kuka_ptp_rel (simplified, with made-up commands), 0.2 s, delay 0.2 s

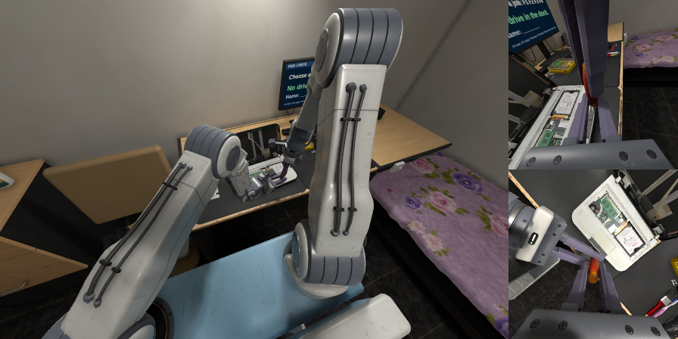R joints 23 30 125 17 19 95, 640 -312 166, 15 4 -99, 72 -69 8, 19. L joints -46 65 102 153 53 -3, 649 -317 117, 32 -85 -42, -95 -28 -15, 14. Torso joints 737. Camera 234 -27 726, 62 -23 -75, -34 -94 0

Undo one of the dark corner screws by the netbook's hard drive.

R: GRIP(0.0)
L: GRIP(44.5)
